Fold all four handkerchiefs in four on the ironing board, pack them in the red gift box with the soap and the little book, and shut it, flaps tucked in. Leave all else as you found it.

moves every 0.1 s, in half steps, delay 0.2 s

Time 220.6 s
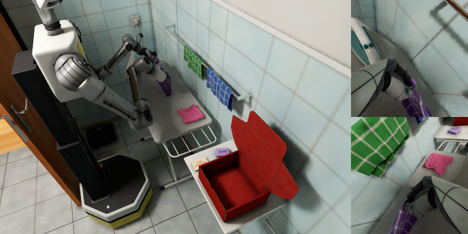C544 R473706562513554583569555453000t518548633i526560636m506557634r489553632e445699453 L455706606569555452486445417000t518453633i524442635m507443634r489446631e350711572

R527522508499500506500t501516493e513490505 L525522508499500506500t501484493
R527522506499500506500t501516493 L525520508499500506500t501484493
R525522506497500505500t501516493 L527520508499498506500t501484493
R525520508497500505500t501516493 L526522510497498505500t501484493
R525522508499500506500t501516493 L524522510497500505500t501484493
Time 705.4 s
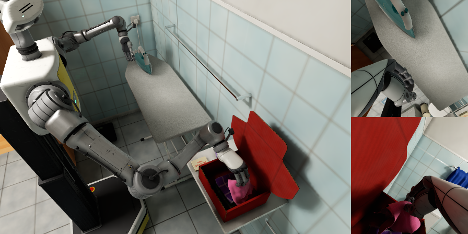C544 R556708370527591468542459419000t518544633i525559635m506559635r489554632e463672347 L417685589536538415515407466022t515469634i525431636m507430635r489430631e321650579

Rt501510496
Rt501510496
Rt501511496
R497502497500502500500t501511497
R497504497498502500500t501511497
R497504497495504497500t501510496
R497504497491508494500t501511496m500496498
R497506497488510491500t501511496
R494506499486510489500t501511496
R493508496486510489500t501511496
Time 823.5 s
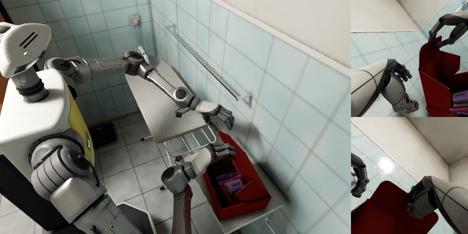C544 R541671379594520526520402506000t518547632i525561634m506561634r489562632e487672277 L542686423556577468434564538064t512489634i525409636m507409635r489408631e433648505

Rt500518492
Rt500517492
Rt499517492
Rt499517492
Rt499518492
Rt499517492
Rt499517492
Rt499517493
Rt499517493r500497499
R499500496t499517493
Rt499518492
Rt499518492
R501498496t499517493
R505496497t499517493
R510492500501502496500t499517493
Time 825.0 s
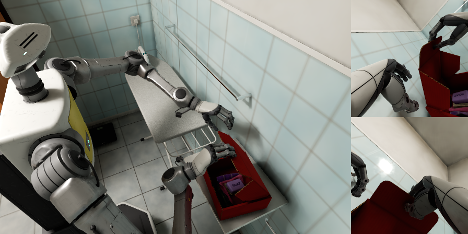C544 R541671379594520526520402505000t518546631i525560634m506561634r489562632e487672276 L542686423556577468434564538064t512489634i525409636m507409635r489408631e433648504

R514488501t499518492
R518486502503500497500t499518492
R518486500503500497500t499518492
R520488501t499518493
R520488501501500494500t499517493e523494526
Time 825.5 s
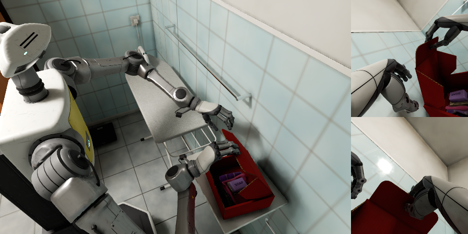C544 R546669380595519525519402505000t518546631i524560634m506561634r489562632e489671278 L542686423556577468434564538064t512489634i525409636m507409635r489408631e433648505

R520490503t499518493
R522490503501500494500t499518492
R522490503501500494500t499518492
R520492501502500492500t499518492i497484493m500494497
R516494500t499517493
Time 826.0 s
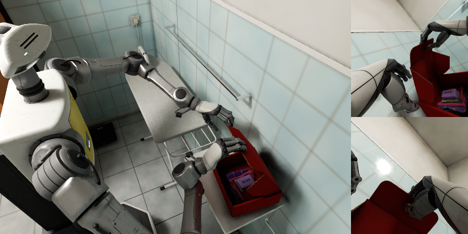C544 R553666382596516525515401504000t518546632i524560634m506561634r489562632e492669280 L542686423556577468434564538064t512489634i525409636m507409635r489408631e434648505

R513496499503500495500t498517493
R507498497t498517493
Rt498518493i499485494
R499498498t498518493
Rt498518493
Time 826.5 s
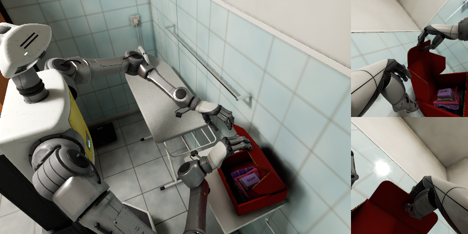C544 R555665382596514525513401503000t518546632i523561634m506561634r489562632e493668281 L542686423556577468434564538064t512489634i525409636m507409635r489408631e434648505

R499500498t498518492
Rt498518492
Rt498517492
Rt498517492i499484493
Rt498517493
R499500496t499527487i498479490m500491495r500495498
R503502497t500529485i497478489m500490495
R507506497500498498500t500529485
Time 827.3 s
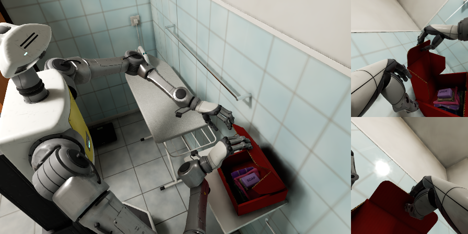C544 R555665383596514525513401503000t518546632i524560634m506561634r489562632e493668281 L542686423556577468434564538064t512489634i525409636m507409635r489408631e434648505

R511510496500496500500t500529485
R515512495500496500500t500529485
R519510496500496500500t500529485i495478489
R519508496500496500500t500529485
R520506494500496500500t500529485e514492518
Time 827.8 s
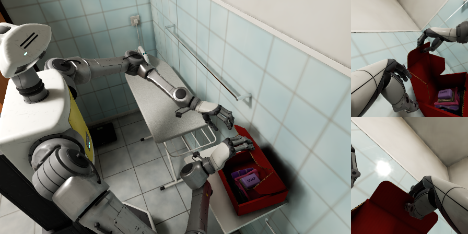C544 R558667383595515528515401504000t518546631i526560634m507560634r489562632e493667281 L542686423556577468434564538064t512489634i525409636m507409635r489408631e433648505

R520504494500496500500t500528485e516490518
R519502496500496500500t500528485
R517502496500494498500t500528485
R519500496500494498500t500528485
R519498496500494498500t500528485r500496499
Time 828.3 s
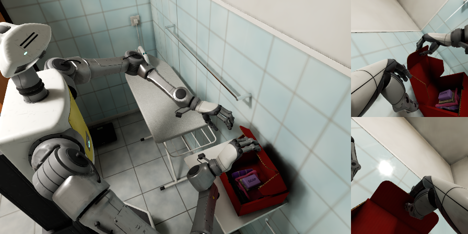C544 R564669383594517531516401505000t518547631i524560634m507560634r489561631e495664281 L542686423556577468434564538064t512489634i525409636m507409635r489408631e433648505

R519496496503492497500t500528486
R519494496503492497500t499528485
R519492496503494497500t499528485r500495498
R515490495501496494500t499528485r500494498
R509492498503496495500t499528485
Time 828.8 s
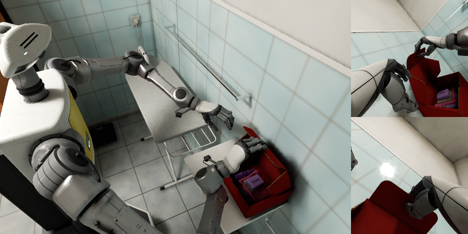C544 R570668383591517537515401506000t518546631i523560634m507561634r489562632e497661280 L542686423556577468434564538064t512489634i525409636m507409635r489408631e433648505

R505496497t499528485
Rt499528485r500494498
Rt499528485m499490494
Rt499528485
Rt499528486
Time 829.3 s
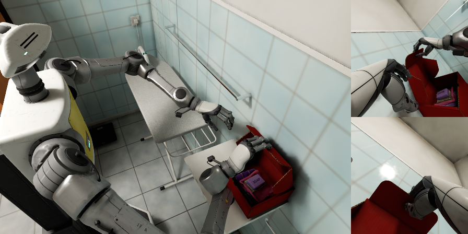C544 R572667384591515539514401506000t518546631i523560634m507560634r489561632e497660280 L542686423556577468434564538064t512489634i525409636m507409635r489408631e433648505

Rt499528486
Rt499528486
Rt499528486
Rt499528486
R497500497503500495500t499528486
R497502497504500493500t499528486r500494498
R499504498505500489500t499528486
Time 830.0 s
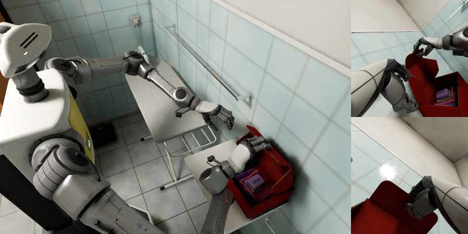C544 R572667384591514539512401505000t518546632i523560634m507560634r489561632e497660281 L542686423556577468434564538064t512489634i525409636m507409635r489408631e433648505

R501506496508500485500t499528486
R501508496508500481500t498528486r500493497
R500510498508500481500t498528486
R500510498508500481500t498528486
R502510499511500480500t498528486
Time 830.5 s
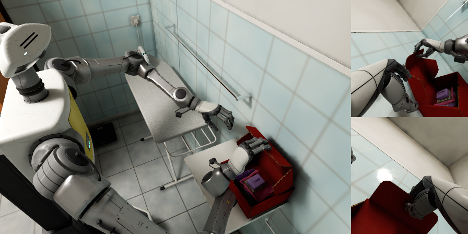C544 R572668384592502540502400501000t518546632i523560634m507560634r488561632e498664285 L542686423556577468434564538064t512489634i525409636m507409635r489408631e433648505

R500512498508500483500t498528486
R499514498504500491500t498528486
R497516497t498528486
R499518496t498528486
R501520494t498527486
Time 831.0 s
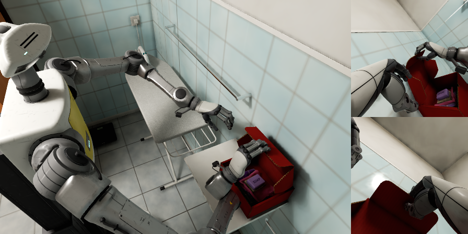C544 R572671384591490540491400497000t518547631i523560634m507561634r488561632e498667289 L542686423556577468434564538064t512489634i525409636m507409635r489408631e433648505

R503518495501500502500t498527486
R503514495t497527486
Rt497527486 L499498494
Rt497527486
Rt497527486
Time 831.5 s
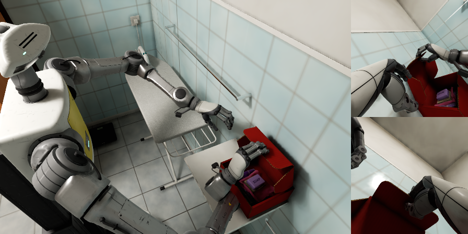C544 R572673384591490540491400496000t518547631i523560634m507560633r488561632e497668290 L542686423556577468434564538064t512489634i525409636m507409635r489408631e434648504

Rt497527486
Rt497527486
Rt497527486
Rt497527486
Rt497527486
R503506495t496523489i498481490m499491495r501495498
R503508495499500504500t495520491i498482491m499492496
R503512495t494518492i498484492
R504518493499502506500t494517493i499485493m500493497r500497499e506502518
R504520493499502506500t494516493m500494497
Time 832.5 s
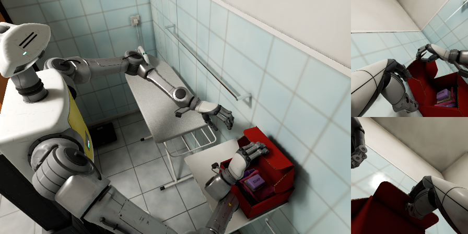C544 R572674384591491540492400497000t518546632i522559634m506560633r489560632e497668290 L542686423556577468434564538064t512489634i525409636m507409635r489408631e434648504

R503520495499502506500t494516493i500486494
R505520495498500508500t493516493i499487494
R505520495498500508500t493515494m500495498
R505520495498500508500t493516493i498488495
R507520497496500507500t493516493m500496498r500499500
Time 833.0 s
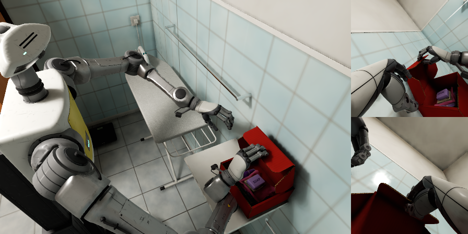C544 R573678384592496540497400498000t518545633i524559633m506560633r489560632e497669290 L542686423556577468434564538064t512489634i525409636m507409635r489408631e434648504

R509520498496502507500t493517492
R509520496t493517492
R509520496499500506500t493517493i499488495
R509518496496500507500t493517493
R509516496t493517493
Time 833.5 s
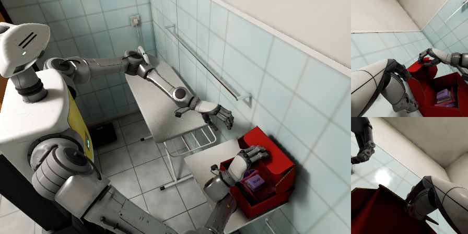C544 R574681385592499539500400499001t518544633i523560634m506561633r489560632e497670292 L541685423556577468434564538064t512489634i525409636m507409635r489408631e434648504

Rt493517493
Rt493517493
Rt493517493
Rt493517493
Rt493517493
Rt493517493
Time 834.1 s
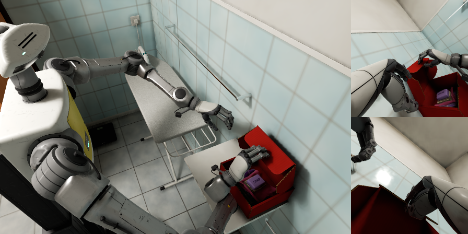C544 R574682385592500539500400500002t518544633i524560634m506562633r489561632e497670292 L542685423556577468434564538064t512489634i525409636m507409635r489408631e434648504

Rt493517493
Rt493517493
Rt493517493
Rt493517493
R504512493t493517493
R502512492498500508500t493517493m500493498
Rt493514494i499488495m500494498
R500512492496500509500t493513495i499489496
R496514491493500511500t497506498i499494498m500497499r500499500
R493512488493500511500t500501500i499500500m500499500r500499500
R491512488496500509500t500500499m500500499r500500499
R487508487498500510500t500500499i500499499r500500499
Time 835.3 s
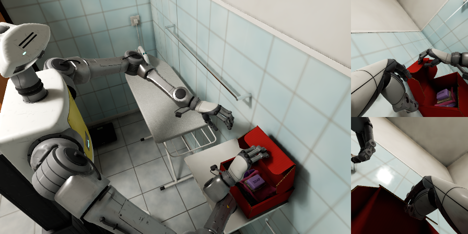C544 R574682385592505539504400502004t517543633i524562635m507564634r489562633e496669289 L542686423556577468434564538064t512489634i525409636m507409635r489408631e434648504

R484506488498500508500t500501500i500497499r500498499
R482504488496500507500r500499500
R480504487496500507500t499496500i499501499m500503500r500503500
R480502489498500508500t498488500i500507499m499509501r500510499
R476502486496500507500t499494500i500502499m499504501r500505499
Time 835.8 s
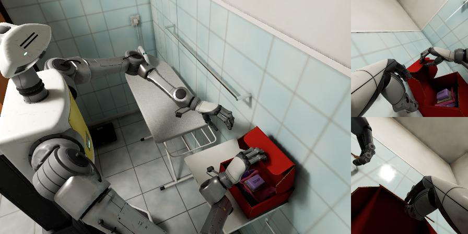C544 R570683382591512539511401505007t517541633i524565635m507565634r489564633e494668284 L542686423556577468434564538064t512489634i525409636m507409635r489408631e434648505

R473502483496500509500t499494501i500504500m500504501r500507499
R467500482495500511500t499495501i500503500m500503500
R464498479495500511500t499491501i501508500m500508500r500507500
R462498479495500511500t499495500i501505500m500505500r500502500e495492485
R462500479495500511500t499494500i501505500m500505500r500504500e497490487
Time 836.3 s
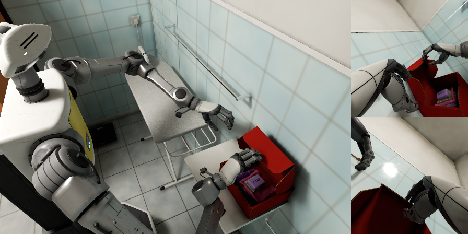C544 R563683379590522538520402509030t515529634i524575635m506576635r489575632e491666277 L542686423556577468434564538064t512489634i525409636m507409635r489408631e433648505

R468498480495500511500i500501500m500502500
R474498482495500511500t499494500i500504500m500505500r500506500
R481498483495500513500m500503500r500504500
R491498486494498515500t499494500i500506501m500505500r500506500
R503496478491494521500t499497500i500503500m500502500r500502500
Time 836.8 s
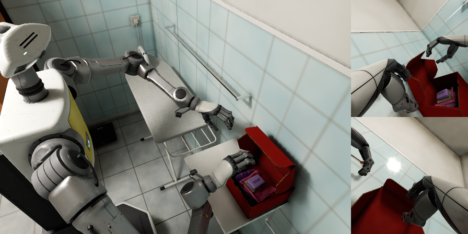C544 R555683375587532537529405513044t514522634i525581635m506582635r489581632e488662269 L542686423556577468434564538064t512489634i525409636m507409635r489408631e433648505

R514496464488492526500t499495500i500505500m500505500r500505500
R522494448487490528500t500497500i500502500m500503500r500502500
R529494437487490528500t499496500i500504500m500505500r500505500e503418462
R533492430487492528500i500502500m500502500r500502500e502414466
R537492429488492526500t499496500i500503500m500503500r500504500e497422470
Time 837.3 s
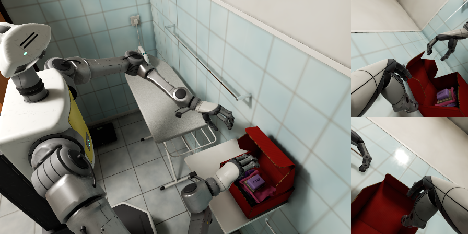C544 R558683366576553538548415524056t513515634i525587635m507588635r489587632e487646258 L542686423556577468434564538064t512489634i525409636m507409635r489408631e433648505

R536494434489492522500e496438481
R530496443492494519500i500502500r500503500
R523498456493496513500t500498500i500502500
R515498471496498509500t500499500
R508500481
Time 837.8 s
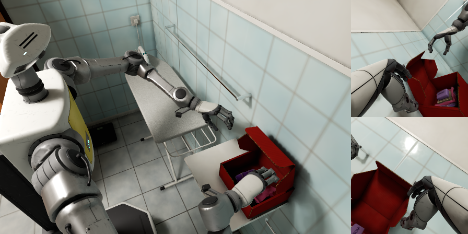C544 R567682350560572536562430537064t512511634i525591635m507592635r489592632e483628250 L542686423556577468434564538064t512489634i525409636m507409635r489408631e433648505

hold
hold
hold
hold
hold
R499504496
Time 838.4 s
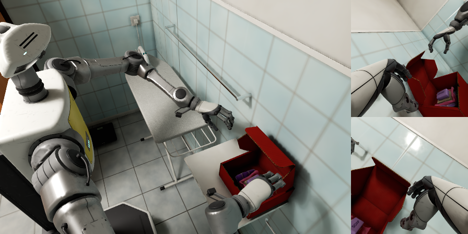C544 R568682348558573535563432537065t512510634i525592635m507592635r489592632e483627250 L542686423556577468434564538064t512489634i525409636m507409635r489408631e433648505

hold
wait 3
Re503534507
Re497550505
R497502495e495552505
R499500496e498546508
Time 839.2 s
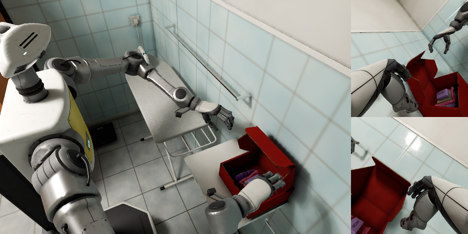C544 R568683348558574535563432537065t512510634i525592635m507592635r489592632e481631249 L542686423556577468434564538064t512489634i525409636m507409635r489408631e433648505

R506502491500498500500e502542511 L503498495500498500500
R513502487500496500500e504534511 L511496496500496500500
R526500484500492500500e509530514 L521496499502494500500
R539500480498488501500e510540519 L529494501502492500500
R546500480498486501500e507562524 L535494498500488500500
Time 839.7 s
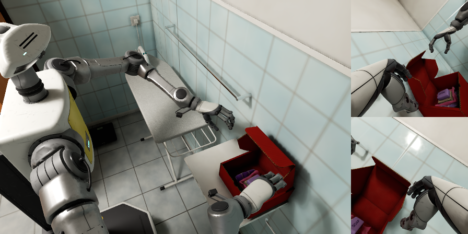C544 R571682347557574537562433540065t512510634i525592635m507592635r489592632e478638248 L544685423556577469432564537064t512489634i525409636m507409635r489408631e435647504

R549500483497486503500 L539494499500488498500
R548502487497486503500 L540492497500488498500e529498474
R546502494499486504500 L539492499502488500500e529496474
R546502505500484502500 L542490497502492500500e525508471
R548500515500484500500 L544490498e522520468
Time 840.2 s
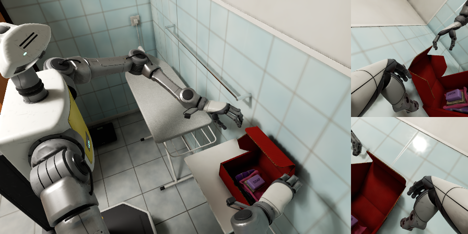C544 R584683345549577541558436550065t512510634i525592635m507592635r489592632e476659256 L555684425559577475429564530064t512489634i525409636m507409635r489408631e443642499

R550498524500484500500 L546488498500498498500e520526466
R549496526500484500500 L544490496
R539496526500484498500 L539490491
R528498523500484498500 L533490483
R511496523500488500500 L523488472
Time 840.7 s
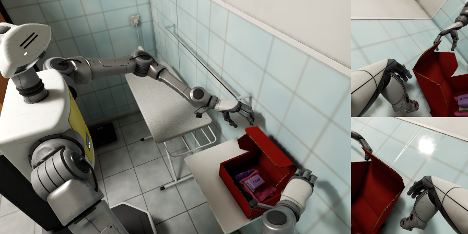C544 R596682351542577548551436558065t512510634i525592635m507592635r489592632e487668273 L567683425559577476429564528064t512489634i525409636m507409635r489408631e449644491

R498496526500492500500e528504548 L517490463
R488498532500494500500e521506540 L516492457
R486498536500494500500 L515492454
R487498528 L511494463
R490500516502498500500 L505496477
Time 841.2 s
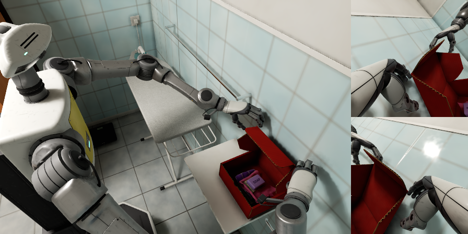C544 R597681360537577552545436563065t512510634i525592635m507592635r489592632e491669279 L574681418560577476429564528064t512489634i525409636m507409635r489408631e455643483

hold
hold
L495494495
hold
R497502497
